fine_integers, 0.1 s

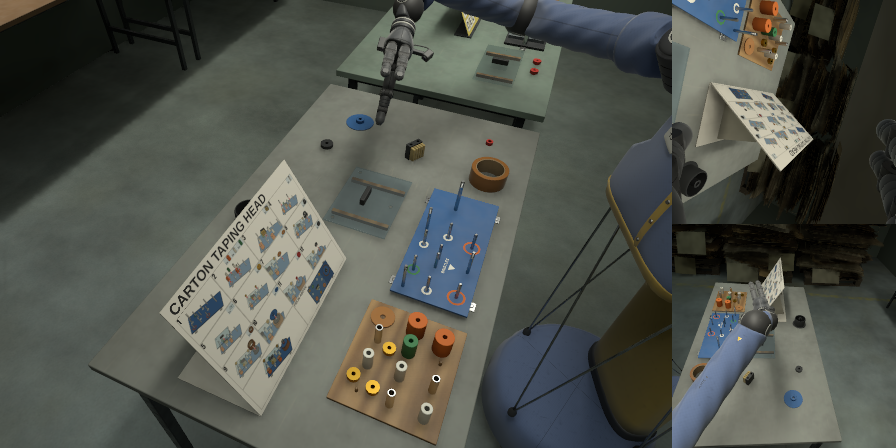R 720 -209 323, 17 91 -39, -8 41 91, 152, tips 0 -92 177, 15 90 178, -15 90 178. Base. Camera 760 756 903, 5 -69 -73, -100 -8 0
71974,-20941,32268,305,24724,16165,15230,0,-9184,17668,1517,9018,17821,-1517,9019,17821,0,0,0

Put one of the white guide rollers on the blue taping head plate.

71743,-16463,33124,-552,24920,16557,15230,0,-9174,17672,1517,9012,17824,-1517,9012,17824,-2,2,-3
